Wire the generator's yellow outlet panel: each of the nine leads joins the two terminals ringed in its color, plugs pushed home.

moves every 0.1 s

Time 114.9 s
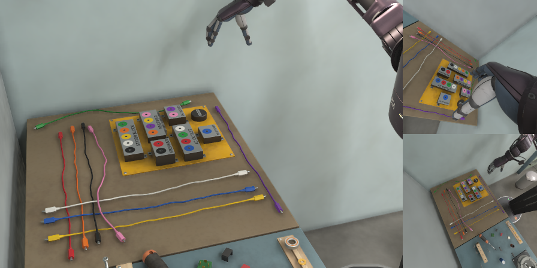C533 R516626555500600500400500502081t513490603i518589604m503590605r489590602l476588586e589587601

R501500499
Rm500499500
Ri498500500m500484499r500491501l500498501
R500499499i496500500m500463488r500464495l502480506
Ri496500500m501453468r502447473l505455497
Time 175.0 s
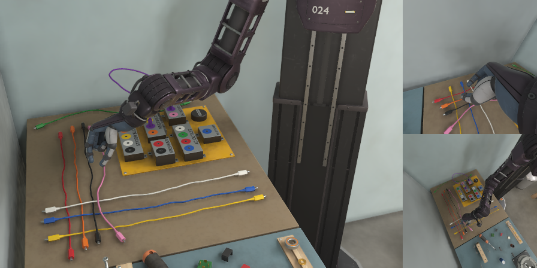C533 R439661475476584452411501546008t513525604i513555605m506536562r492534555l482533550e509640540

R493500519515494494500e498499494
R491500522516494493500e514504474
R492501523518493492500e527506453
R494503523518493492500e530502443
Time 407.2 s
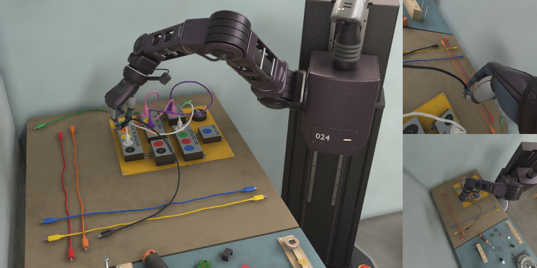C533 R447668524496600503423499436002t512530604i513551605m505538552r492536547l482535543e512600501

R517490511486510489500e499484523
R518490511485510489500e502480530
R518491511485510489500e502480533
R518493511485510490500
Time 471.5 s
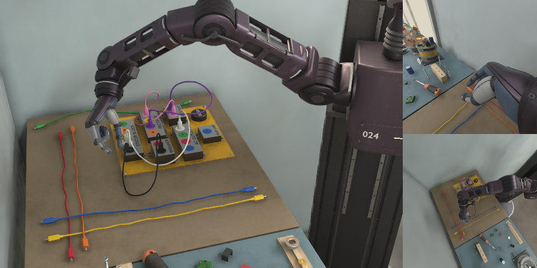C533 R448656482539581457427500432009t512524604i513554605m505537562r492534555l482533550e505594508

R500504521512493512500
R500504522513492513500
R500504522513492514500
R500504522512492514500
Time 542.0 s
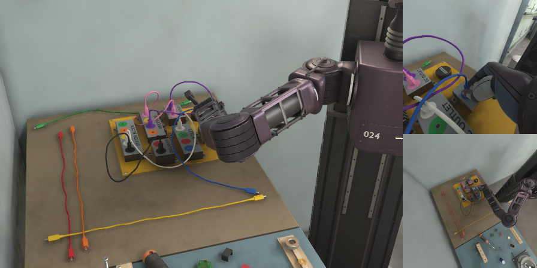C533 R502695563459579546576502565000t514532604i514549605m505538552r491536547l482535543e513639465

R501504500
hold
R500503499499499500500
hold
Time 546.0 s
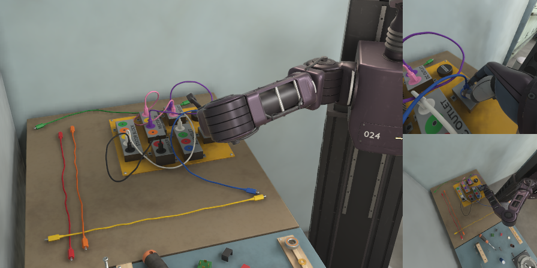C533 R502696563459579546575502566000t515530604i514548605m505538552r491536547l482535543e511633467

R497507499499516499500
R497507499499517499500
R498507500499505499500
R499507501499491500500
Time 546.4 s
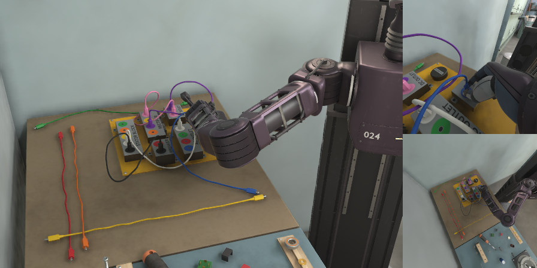C533 R501696563467579552585501553000t513531604i514549605m505538552r491536547l482535543e513644465

R500507501499485500500
R500507501499485500500e488466513
R500508500499487499500e487468516
R500507500499490499500e491481512
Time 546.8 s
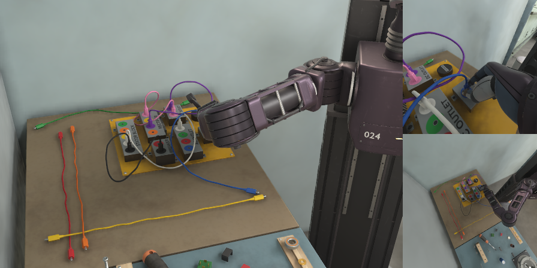C533 R502696563457579545573502568000t515531604i514549605m505538552r491536547l482535543e510632468

Re495494507
R499507500499497499500
hold
hold
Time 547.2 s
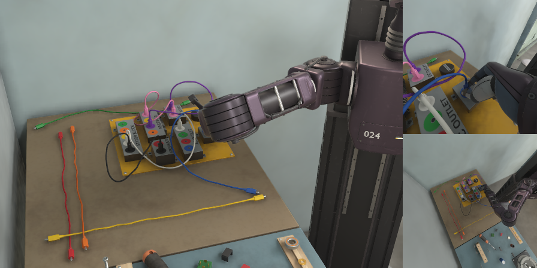C533 R502696563455579543570501571000t516531604i514548605m505538552r491536547l482535543e510631468

hold
R500506501498493499500
R500506501498485499500
R499505501499479500500
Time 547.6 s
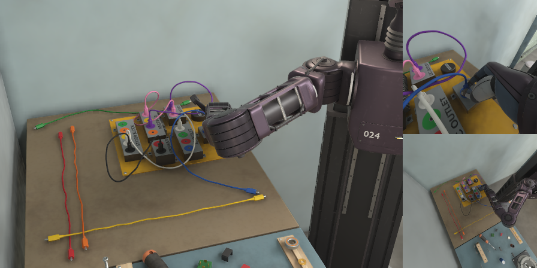C533 R502696563454579540566501575000t516530604i514547604m505538552r491536547l482535543e514642464

R499505501499479500500
R498505500499491500500
R497505499499507499500
R497505498499518500500
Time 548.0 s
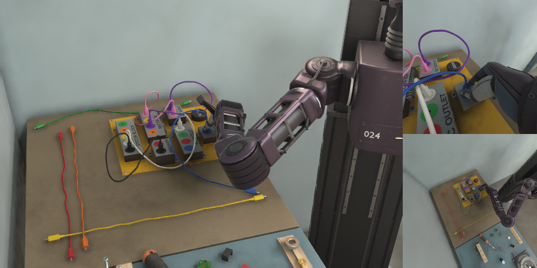C533 R502696563448579533555501583000t517530604i514547604m505538552r491536547l482535543e518653462

R497505498499521500500
R495505498499519500500e473431528
R495505499498516500500e495497504
R495505499499516500500e509537489
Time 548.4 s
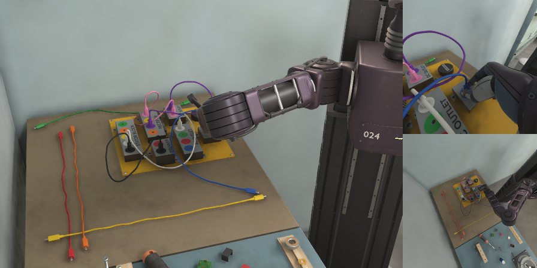C533 R502696563458579544574502568000t515530604i514548604m505538552r491536547l482535543e510632468

R496505498500520500500e510547490
R497506499500518499500e503531500
R498506500499505499500
R499506501499490500500
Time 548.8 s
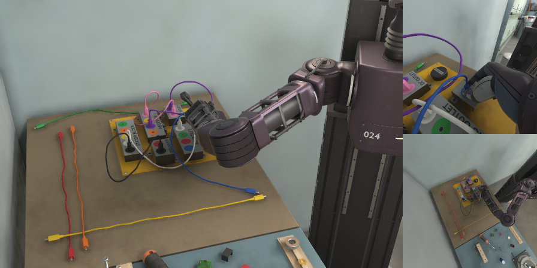C533 R501696563467579552585501552000t513532604i514549605m505538552r491536547l482535543e513643465

R500506501499484500500
R500506501499485500500
R499506500499487499500e488468515
R499506500500490499500e491480513
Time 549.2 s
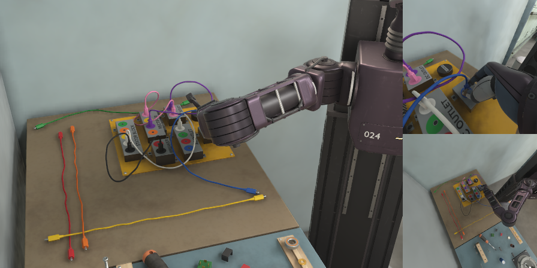C533 R502696563457579544574502568000t514531604i514549605m505538552r491536547l482535543e510631468

R499505500e496493505
Re498500502
Re498502503
Re498502503
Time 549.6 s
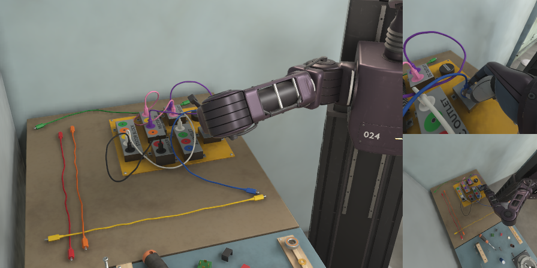C533 R502696563456579543570501571000t515531604i514548605m505538552r491536547l482535543e510629469

Re498502503
Re499503501
Re499503501
Rt501525488i504475487e499503501
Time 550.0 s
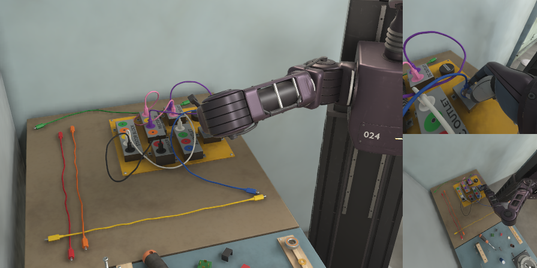C533 R502696563456579543570501571000t515531604i514548605m505538552r491536547l482535543e509629469

R498504500t500509497i501491497e498501503
R498503500t500499500i500501500e498498502
R498501500t500497500i499503500e499498501
Rt500496500i500504500e499498501
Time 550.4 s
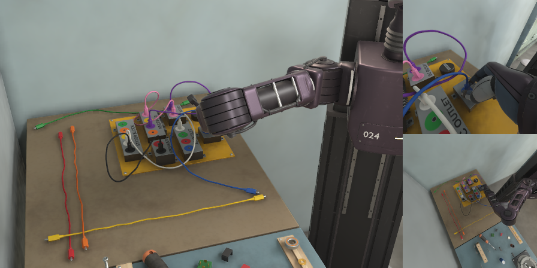C533 R501697563456579542570501571004t515529604i513552605m505538552r491536547l482535543e509628470

R500499500
R501497500
R503494499
R504491498e502490500
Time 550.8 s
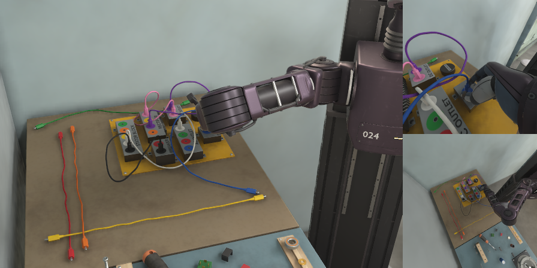C533 R501695562456579542570501571007t515526604i514554605m505538552r491536547l482535543e509627470

R505487496t499498500i499499500m500499502r500500501l500500501e504484499
R505482496i499500500m500499505r500500503l500499503e507485496
R506475496t498498500r500499503l500499502e512489490
R506468496r501497503l501499504e517493484
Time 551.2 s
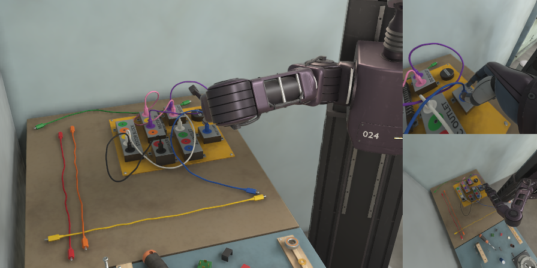C533 R503687561456579542570501571009t514524604i513554605m505537556r491535550l481534545e512622468

R504458497m500498504r500498503l500500503e520494482
R502450498r500499503e520494484
R502445500501500499500m500499503e519493484
R501444500r500500502l500500501
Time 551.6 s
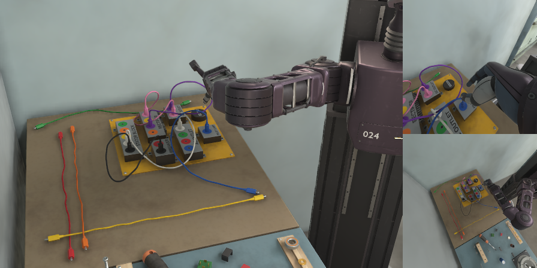C533 R504668560457580542570500571008t513524604i513554605m505535560r491533553l481534548e520618461

R501447500m500501501
R500453500m500501501
R500466500m500501501r500501501l501499502
R500479501501500500500m500501501e502495500
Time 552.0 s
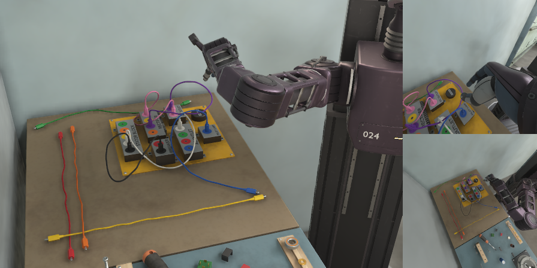C533 R504652560457580542570500571008t513524604i513554605m505536561r492534555l482533550e524616459

R500490501m500501501l501500501
Rm500501501l501500500
hold
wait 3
R501501499
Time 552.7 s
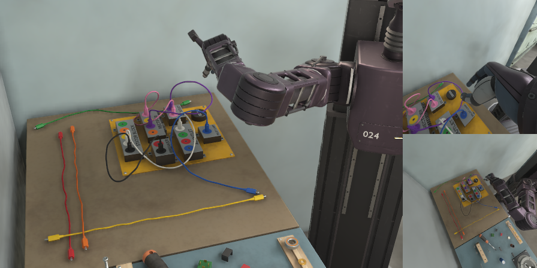C533 R503651560457579543570500571009t513524604i513554605m505537562r492534555l483533550e524615459

hold
hold
hold
B500500501
B504502511
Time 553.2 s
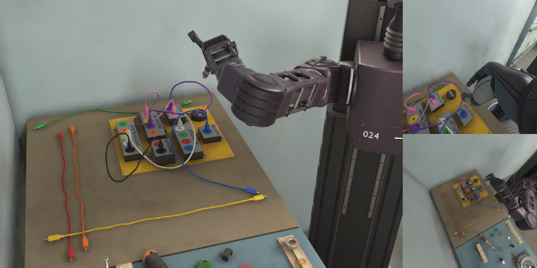C533 R503651560457579543570500571009t513524604i513554605m505537562r492534555l483533550e525615459

B511504528
R501499498 B518508545
B523510556
B524511561
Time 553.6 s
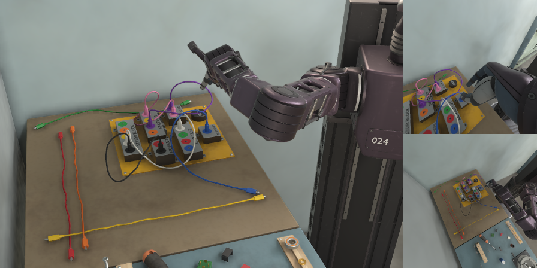C533 R501651540452579538561500579009t513524604i513554605m505537562r492534555l483533550e534615442

B522510558
B517508545
B511504526
hold
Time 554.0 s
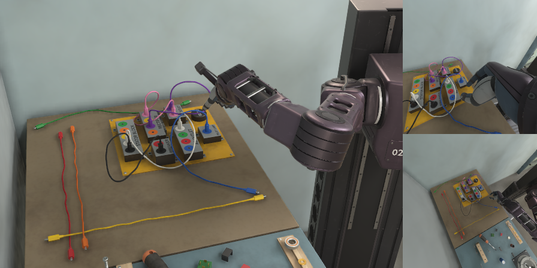C533 R502651516447579531550499586009t513524604i513554605m505537562r492534555l483533550e547615424

hold
hold
hold
hold
